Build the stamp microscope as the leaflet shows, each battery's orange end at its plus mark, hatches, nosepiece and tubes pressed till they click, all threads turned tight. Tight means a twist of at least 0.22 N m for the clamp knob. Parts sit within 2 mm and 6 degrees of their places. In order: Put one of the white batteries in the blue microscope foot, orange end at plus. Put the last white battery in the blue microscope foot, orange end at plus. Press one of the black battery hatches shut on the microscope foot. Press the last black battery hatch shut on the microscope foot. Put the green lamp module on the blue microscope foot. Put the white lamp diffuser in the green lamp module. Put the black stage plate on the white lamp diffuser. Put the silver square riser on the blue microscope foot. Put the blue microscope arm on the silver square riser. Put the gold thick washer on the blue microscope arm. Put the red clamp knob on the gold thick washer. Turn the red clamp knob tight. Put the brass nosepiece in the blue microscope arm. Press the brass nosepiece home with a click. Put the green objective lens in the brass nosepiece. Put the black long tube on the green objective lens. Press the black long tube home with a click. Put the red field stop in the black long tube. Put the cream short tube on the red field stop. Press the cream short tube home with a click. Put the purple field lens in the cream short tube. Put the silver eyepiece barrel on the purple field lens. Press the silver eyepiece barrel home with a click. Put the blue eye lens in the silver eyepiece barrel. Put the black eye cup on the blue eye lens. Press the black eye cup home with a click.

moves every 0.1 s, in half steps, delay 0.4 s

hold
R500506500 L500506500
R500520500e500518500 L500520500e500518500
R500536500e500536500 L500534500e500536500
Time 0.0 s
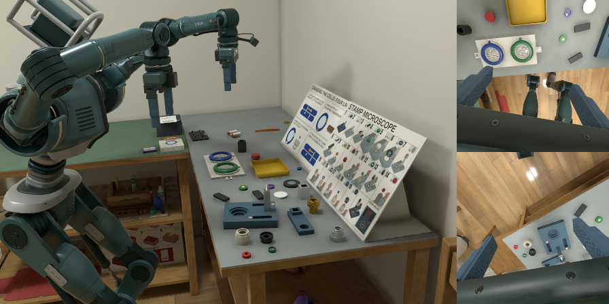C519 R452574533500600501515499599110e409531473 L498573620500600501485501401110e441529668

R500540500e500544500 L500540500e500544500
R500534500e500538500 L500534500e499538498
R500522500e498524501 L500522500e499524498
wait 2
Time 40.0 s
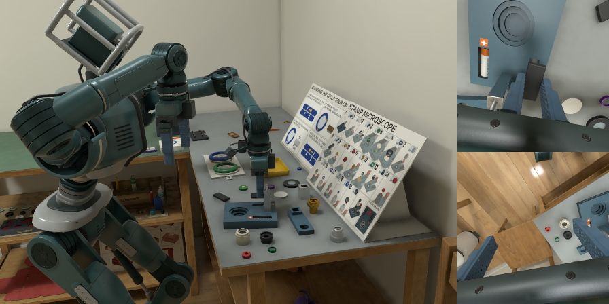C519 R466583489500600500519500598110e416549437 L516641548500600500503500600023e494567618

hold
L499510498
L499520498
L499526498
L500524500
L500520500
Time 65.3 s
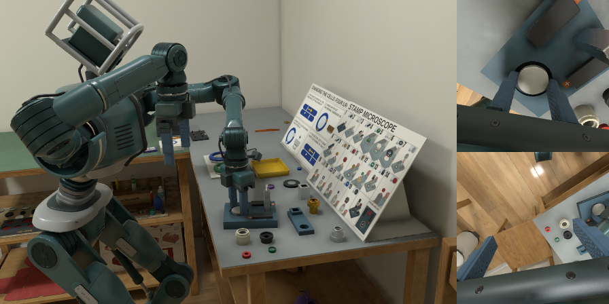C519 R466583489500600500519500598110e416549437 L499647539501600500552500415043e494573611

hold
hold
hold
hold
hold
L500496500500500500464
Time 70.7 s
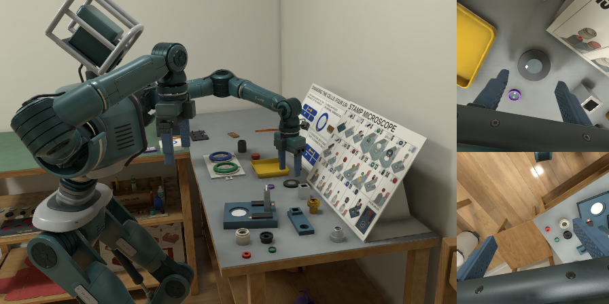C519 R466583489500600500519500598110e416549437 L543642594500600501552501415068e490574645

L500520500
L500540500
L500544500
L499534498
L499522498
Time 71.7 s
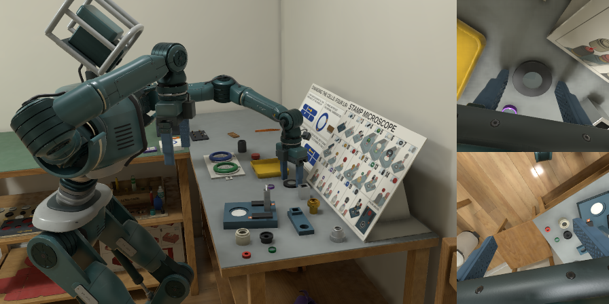C519 R466583489500600500519500598110e416549437 L545652594500600500552500415068e491578644

L500498500500500500483
hold
L500500500
hold
hold
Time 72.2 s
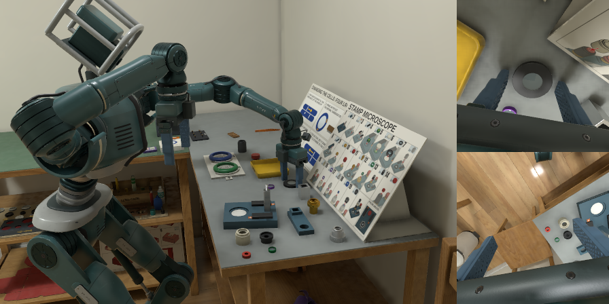C519 R466583489500600500519500598110e416549437 L545652594501600500552500415067e491579644

hold
L500482500
L495462499500498500500
L477446485500492500500
L455444471501482502500e493464511
L432462456501474502500e493466509
L417486447501468502500
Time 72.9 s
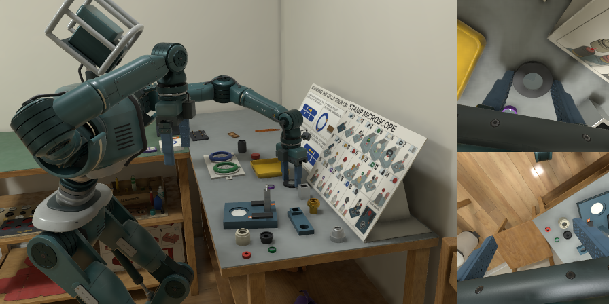C519 R466583489500600500519500598110e416549437 L545651594500600500552500415055e491578644

L414498441500466500500
L416498436500464500500
L423498429499464503500
L431498422499464503500
L441498416500464500500
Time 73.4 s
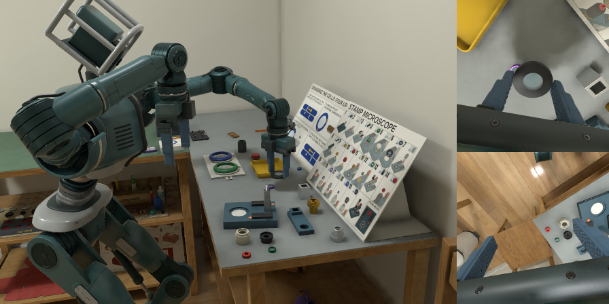C519 R466583489500600500519500598110e416549437 L531640586500600501567500425055e489570647

L446496409500462500500
L455496404500464500500e516492416
L465498405500466500500e511492412
L468498407498468501500e506496415
L472502417498470501500
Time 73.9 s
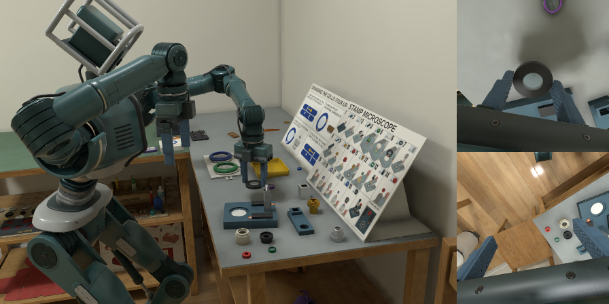C519 R466583489500600500519500598110e416549437 L511640567500600501587500451055e492568637

L480512447500480500500
L491520477499492498500
L499516494
L499510498
hold
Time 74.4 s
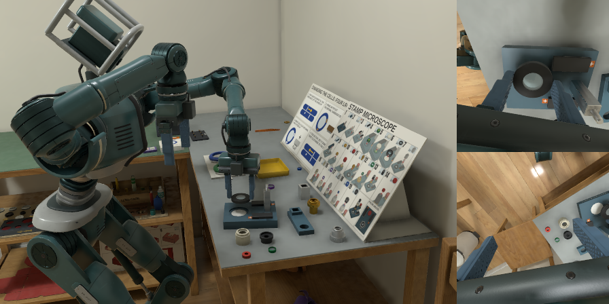C519 R466583489500600500519500598110e416549437 L501639542500600501598501481055e494567615

hold
hold
hold
L502508499
L502518499
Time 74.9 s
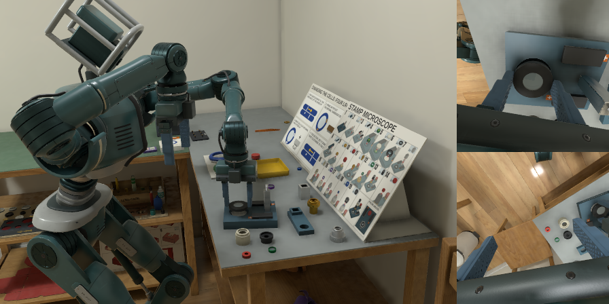C519 R466583489500600500519500598110e416549437 L499643539500600500599500484055e494569611

L499522498
L499516498500498500500
L500508500
hold
hold
L500500500
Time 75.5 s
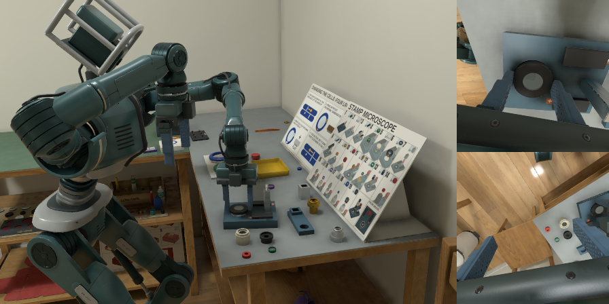C519 R466583489500600500519500598110e416549437 L499646539500600500599500484055e494571611

L500500500500500500510
L500500500500500500506
hold
hold
hold
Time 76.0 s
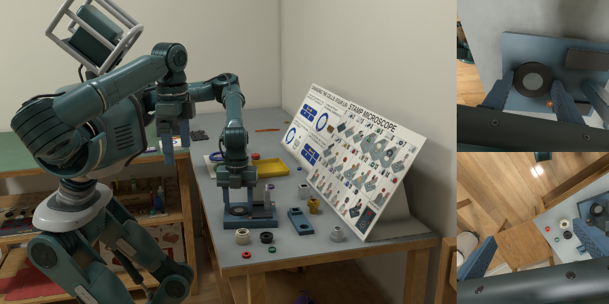C519 R466583489500600500519500598110e416549437 L499647539500600500599500485055e494571611

hold
L501480502
L508462509
L529464537500494500500
L549480567500488500500
L564488581500484500500
L571492581500484500500
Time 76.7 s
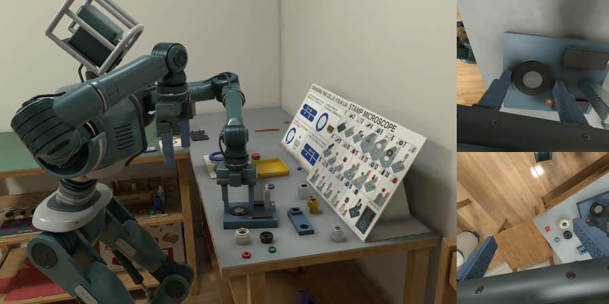C519 R466583489500600500519500598110e416549437 L500644539500600500599500485061e494570611

L581494571500482500500
L591494560501482502500
L600494548501482502500
L603494537500484500500
L600494527499484498500
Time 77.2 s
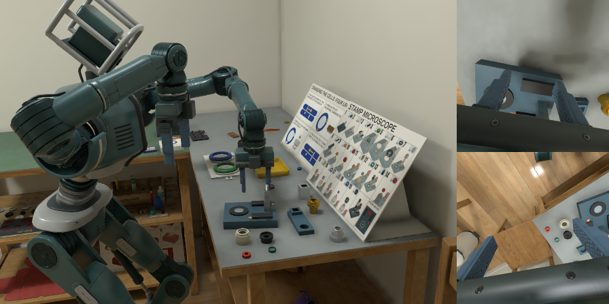C519 R466583489500600500519500598110e416549437 L515639557501600500600499497061e494568625

L593494520499486498500
L570496512502490499500
L544498504502494499500
L523500500
L512500500499498498500
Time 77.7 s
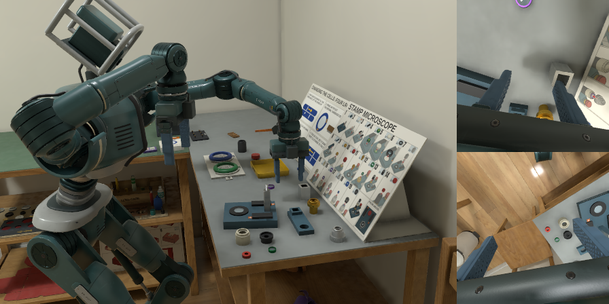C519 R466583489500600500519500598110e416549437 L542638567499600500599501513061e494571626

hold
L502500499
hold
hold
L502514499500500500481
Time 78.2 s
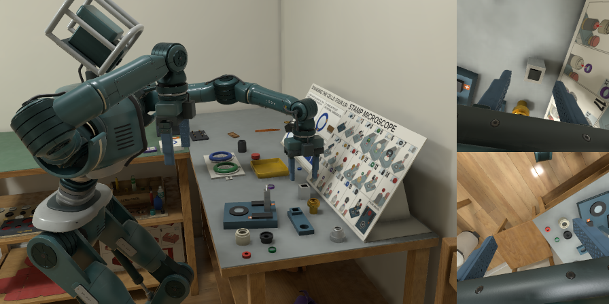C519 R466583489500600500519500598110e416549437 L551637568500600500598500517061e495574618

L503528501502502499500
L503538501
L501540502
L500534500
L500524500
L502514499
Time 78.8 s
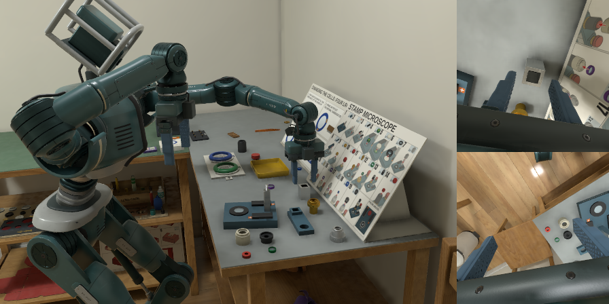C519 R466583489500600500519500598110e416549437 L551641568500600501599500517044e495575617

L500508500
hold
L500500500
hold
hold
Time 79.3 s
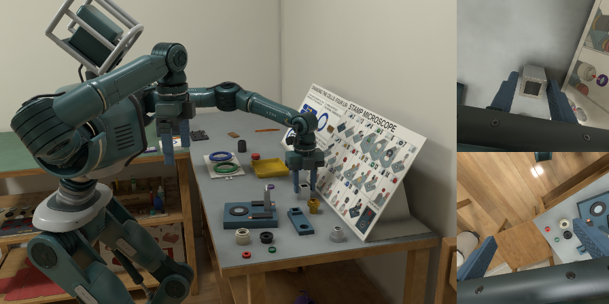C519 R466583489500600500519500598110e416549437 L551648568500600501599500516042e495579616

L500500500500500500478
hold
hold
hold
hold
hold
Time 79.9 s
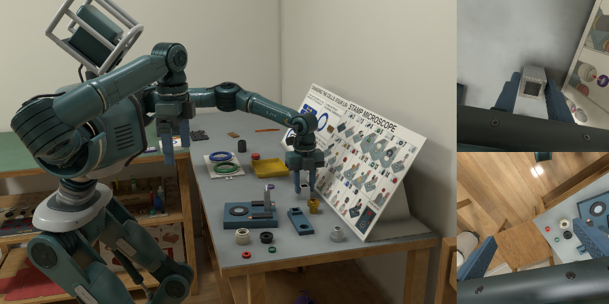C519 R466583489500600500519500598110e416549437 L551648568500600501599500516031e495579616

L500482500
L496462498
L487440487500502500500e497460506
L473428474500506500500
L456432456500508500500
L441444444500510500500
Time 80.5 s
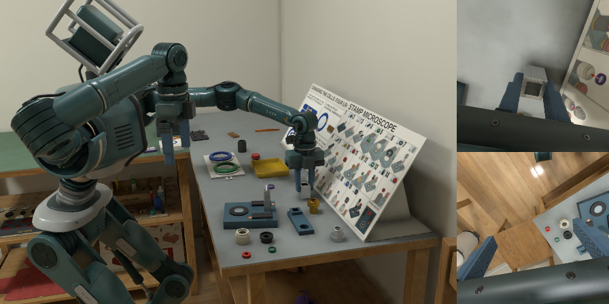C519 R466583489500600500519500598110e416549437 L551646568500600501599500516029e495579616

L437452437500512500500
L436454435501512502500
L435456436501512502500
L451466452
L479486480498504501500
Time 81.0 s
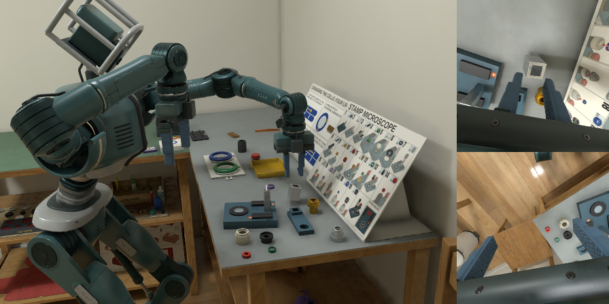C519 R466583489500600500519500598110e416549437 L540629558501600501600499510028e494568617

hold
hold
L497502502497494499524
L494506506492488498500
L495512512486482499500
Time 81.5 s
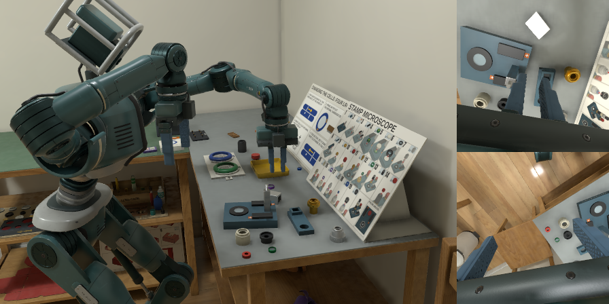C519 R466583489500600500519500598110e416549437 L529621547501600500600499503020e493562613

L495518515483478498500
L493520516479474496500
L491518517478472494500
L492518518478472494500
L492520518478472494500
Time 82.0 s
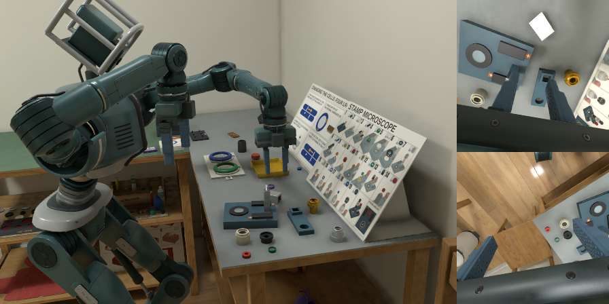C519 R466583489500600500519500598110e416549437 L528623548501600493599499513044e493563618

L492520518479472492500
L492518518481472491500
L495518519481474491500
L496520521480474489500
L496518521481472488500
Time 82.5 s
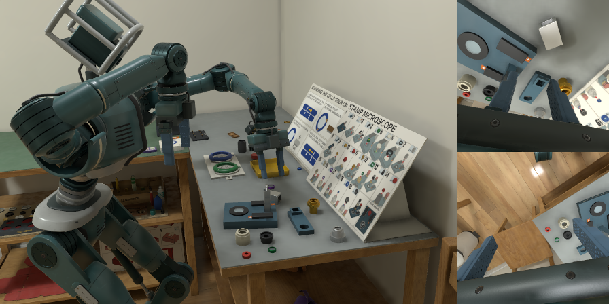C519 R466583489500600500519500598110e416549437 L526628553511596475593499538044e492566635

L493518520483472487500
L495518519483472487500
L494518522482472485500
L495518524484472484500
L495518524485472483500e488524523
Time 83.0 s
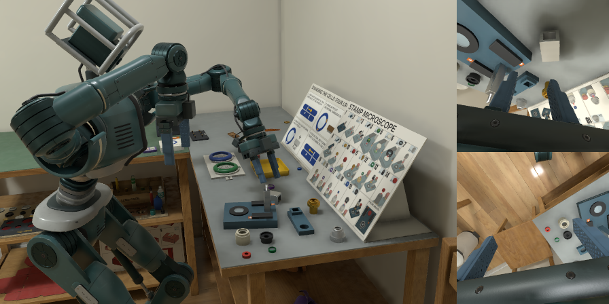C519 R466583489500600500519500598110e416549437 L524633558529588463580499560044e488569649

L499516522488474484500
L498516520488476484500
L499520514491484489500
L500520507497492495500
L501516502499496498500
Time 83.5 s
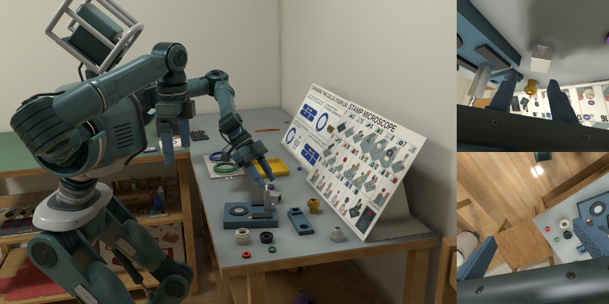C519 R466583489500600500519500598110e416549437 L523638564550577460562500578044e484575658

L500510500
hold
hold
hold
hold
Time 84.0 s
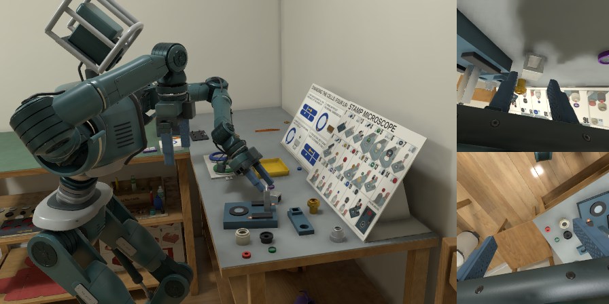C519 R466583489500600500519500598110e416548437 L522643567559571462554500584044e483582660

hold
L502500499
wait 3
L508512493500502500500
L513526487500504500500
L519530484
L520526486
L516522488
L514518492
